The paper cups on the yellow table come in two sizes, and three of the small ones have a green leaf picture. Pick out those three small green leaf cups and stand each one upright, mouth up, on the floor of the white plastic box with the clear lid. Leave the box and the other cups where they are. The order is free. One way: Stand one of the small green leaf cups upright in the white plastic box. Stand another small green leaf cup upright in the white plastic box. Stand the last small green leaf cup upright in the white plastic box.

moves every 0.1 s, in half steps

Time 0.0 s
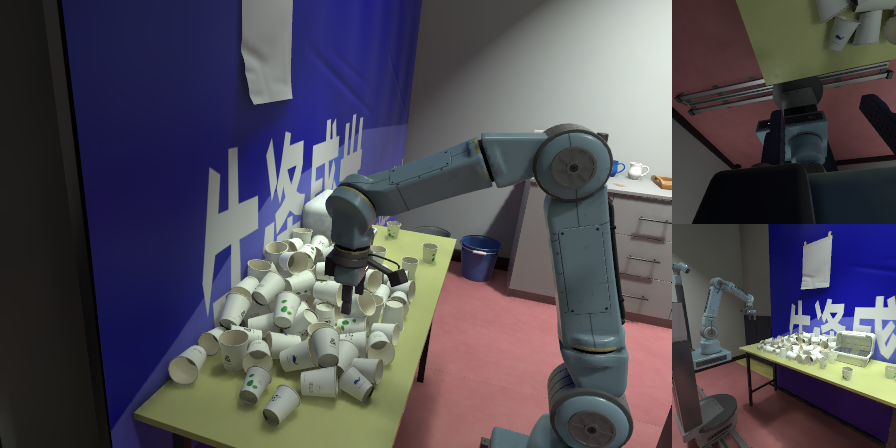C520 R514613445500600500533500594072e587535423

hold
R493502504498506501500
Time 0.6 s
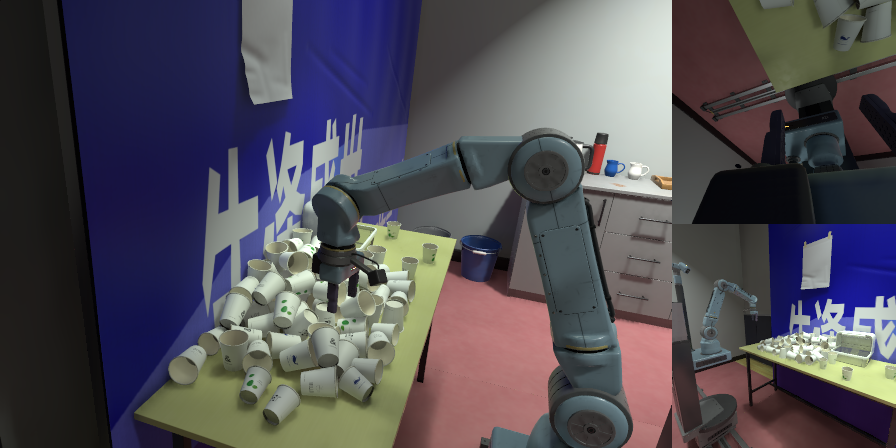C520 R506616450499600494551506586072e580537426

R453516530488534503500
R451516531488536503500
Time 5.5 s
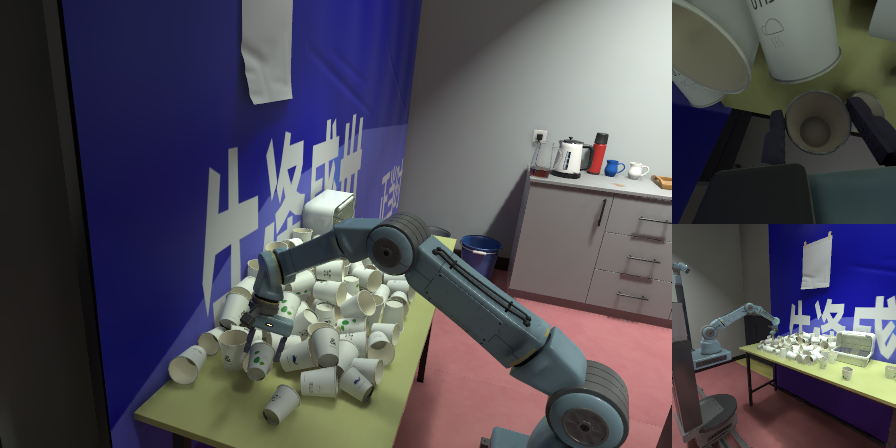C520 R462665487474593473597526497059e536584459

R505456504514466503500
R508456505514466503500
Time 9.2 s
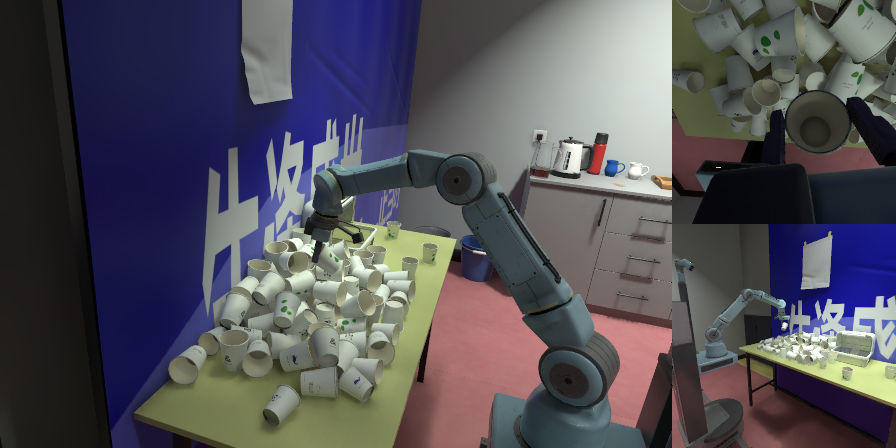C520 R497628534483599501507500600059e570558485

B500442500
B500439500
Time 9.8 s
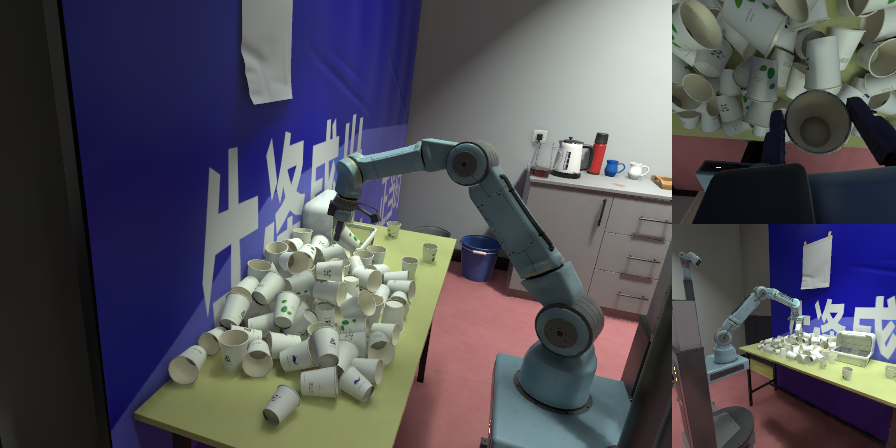C520 R511628574483599501507500600059e584558524

B501430500
B501429500
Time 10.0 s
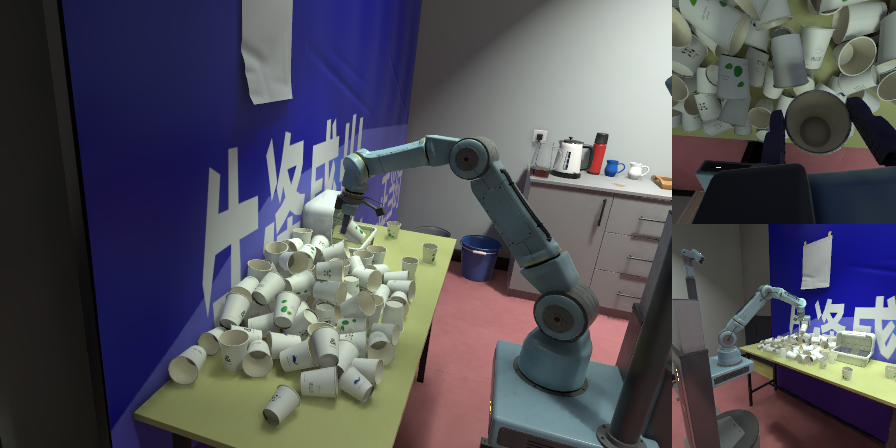C520 R516628589483599501507500600059e588558539

B499430500
B500431500
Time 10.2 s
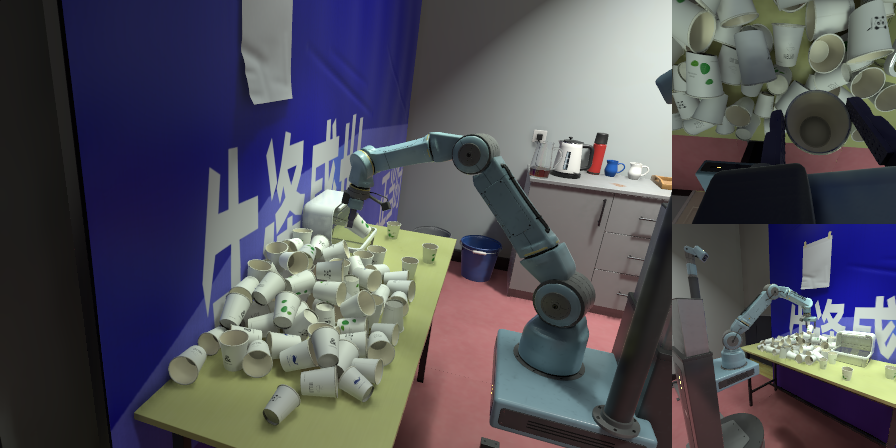C520 R522628603483598501507500600059e594558554

B501432500
B500435500
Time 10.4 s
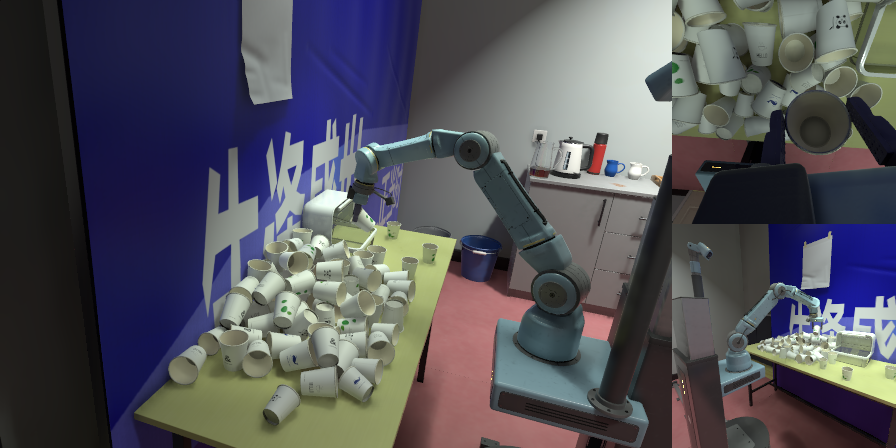C520 R526628617483599501507500600059e598558568

B500437500
B500440500
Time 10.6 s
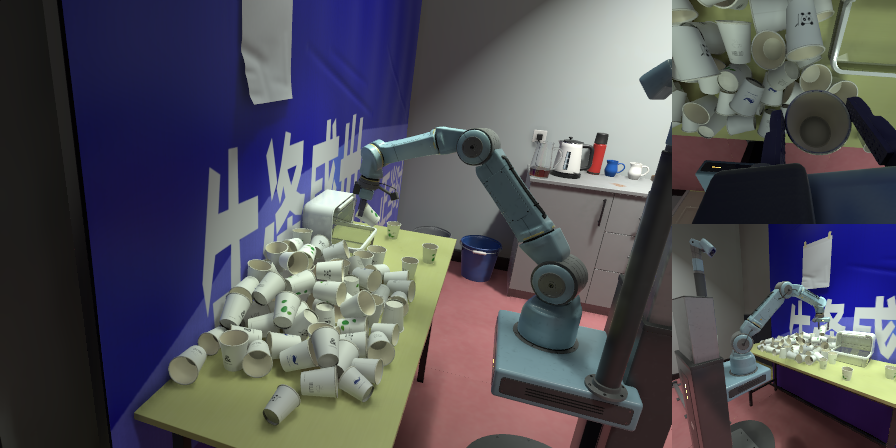C520 R530628627483598501507500600059e603558581

B500444500
B500448500
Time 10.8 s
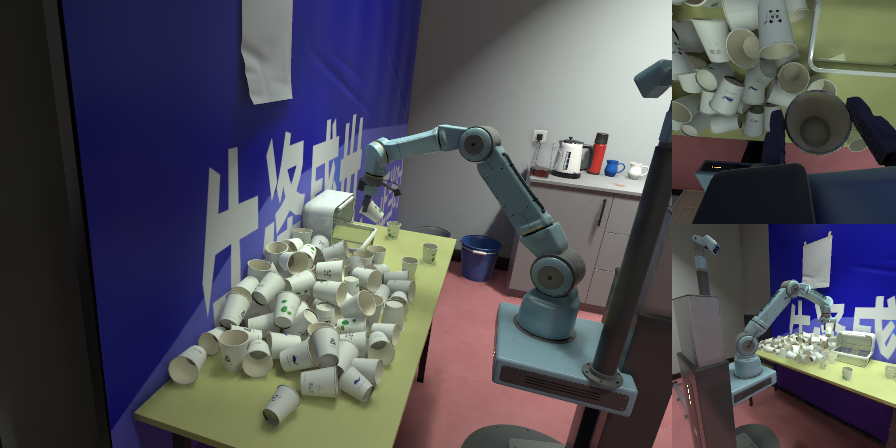C520 R535628641483598501507500600059e607558593

B500453500
B500457500
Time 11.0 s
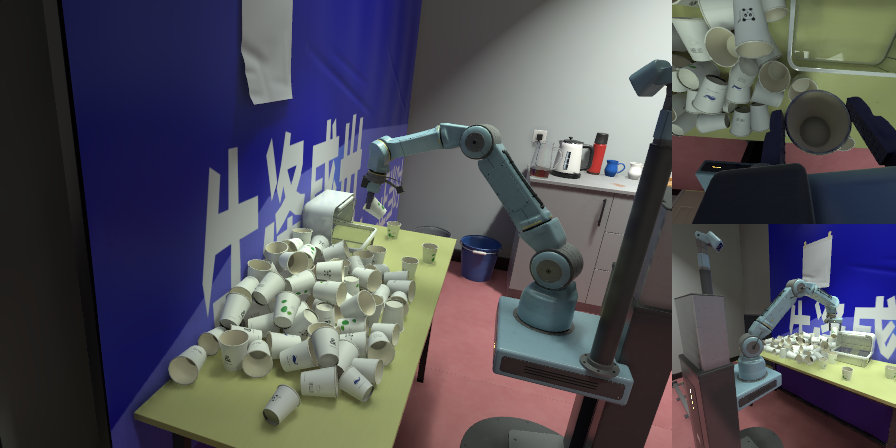C520 R537628649483599501507500600059e611558603

B500463500
B500468500
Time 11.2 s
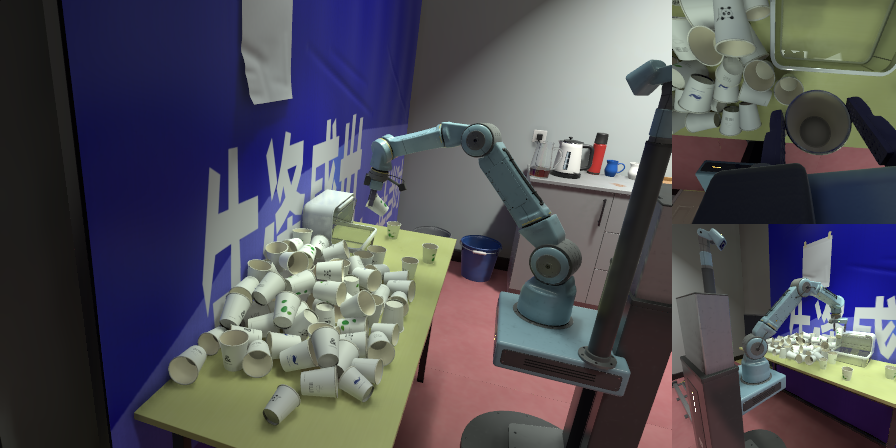C520 R541628658483599501507500600059e614558611

B500475500
B500481500
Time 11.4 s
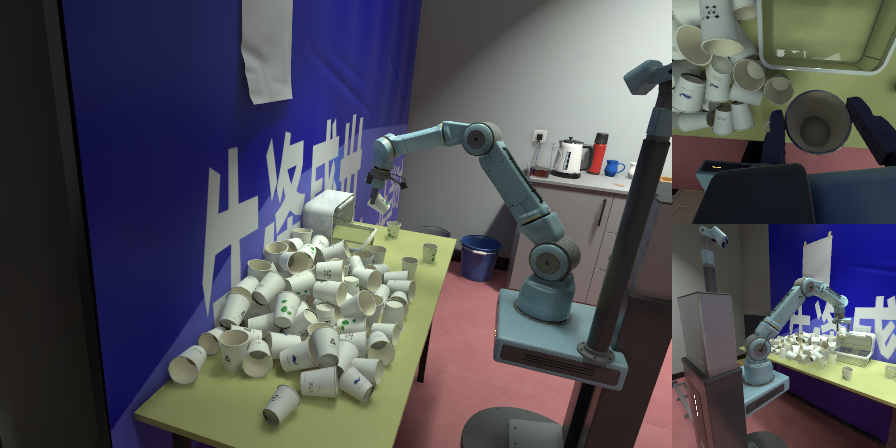C520 R542628662483599501507500600059e616558616

B500487500
B500493500
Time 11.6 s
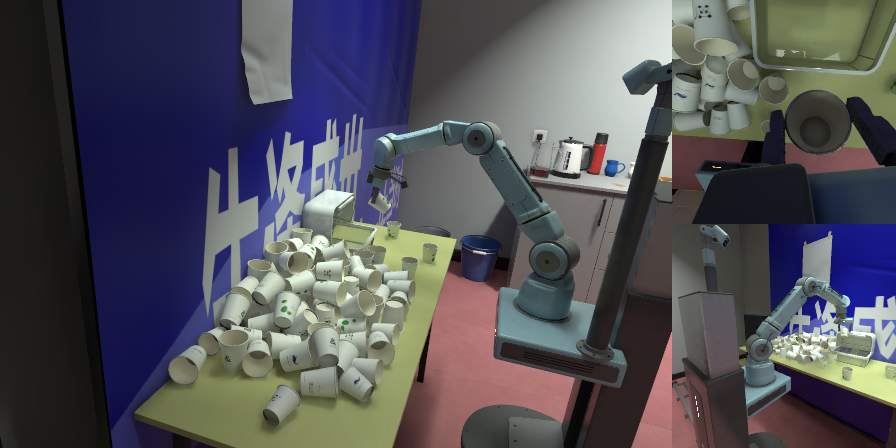C520 R543628665483599501507500600059e617558619

hold
hold
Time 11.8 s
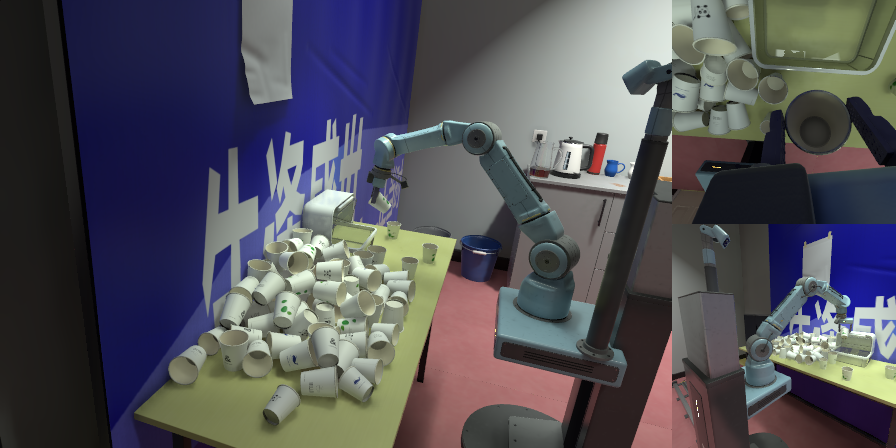C520 R543628666483599501507500600059e617558620

hold
hold
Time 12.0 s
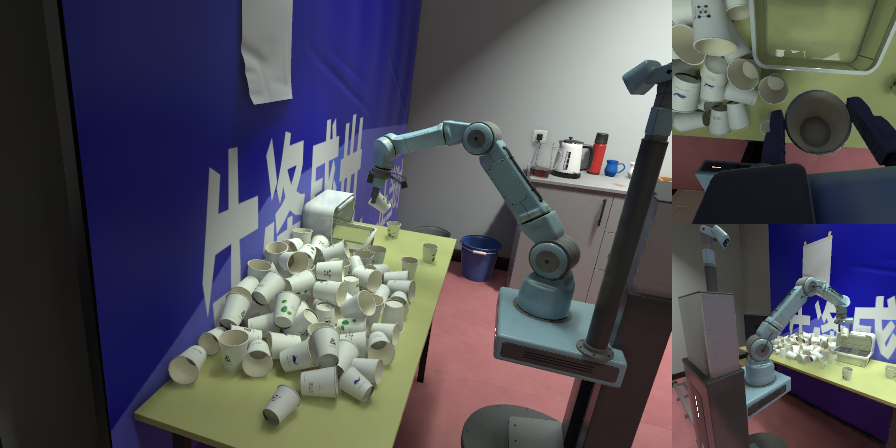C520 R543628665483599501507500600059e617558620

R495506503501500509500
R489514509501500521500
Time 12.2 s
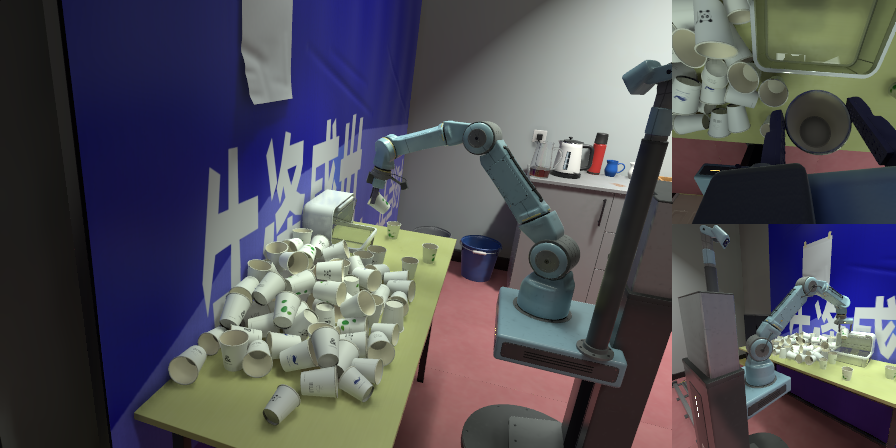C520 R543629666478598502507500600059e617558620

R485522514502500529500
R482528516504502536500
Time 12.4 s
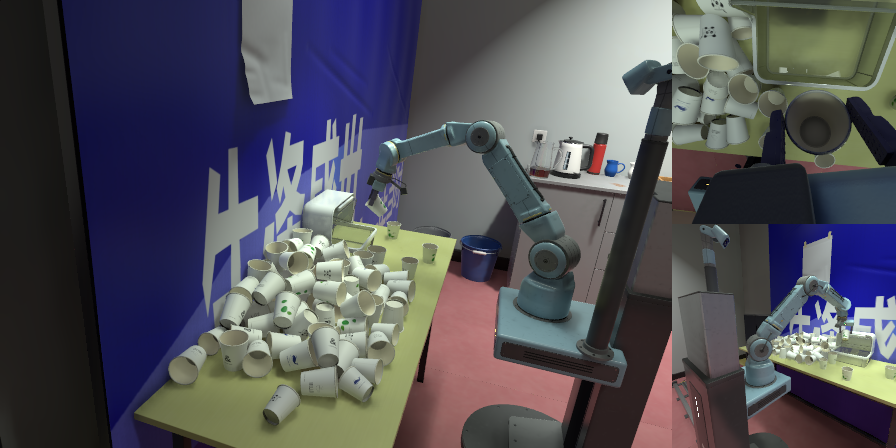C520 R541631668467594502507500600059e620557622

R479528516503502538500
R480528517502500541500
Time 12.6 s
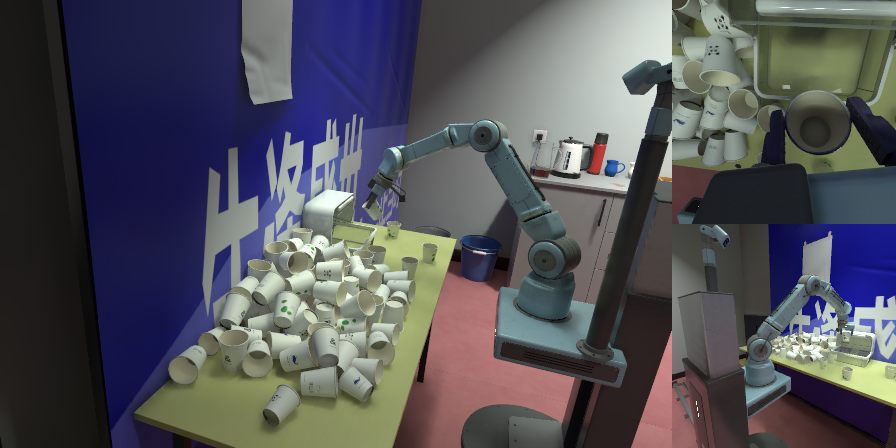C520 R539633669457590503507500600059e623557625

R479528518502500541500
R481528519504500540500
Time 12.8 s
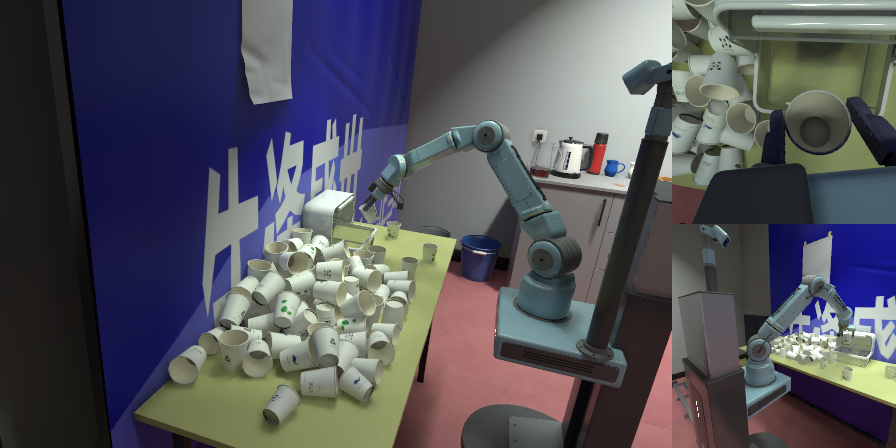C520 R537637671444583504507500600059e627559630

R480526517503500538500
R480528517503502538500
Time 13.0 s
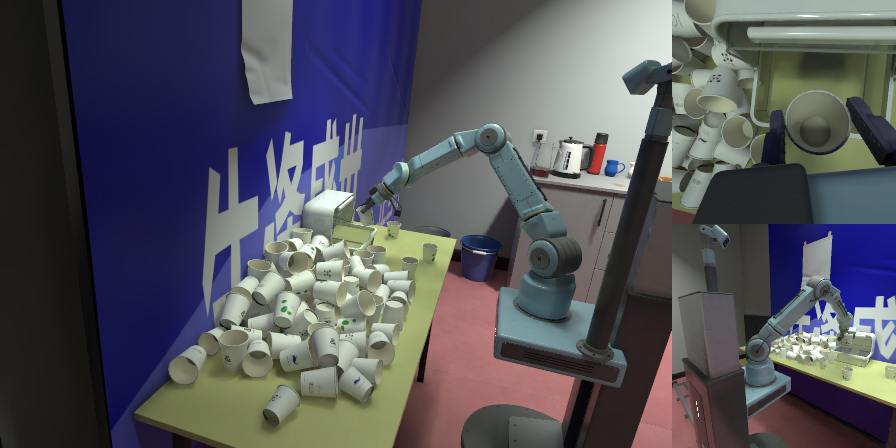C520 R534640673430572505507500600059e632562638

R474534519503502538500
R467542523503500538500
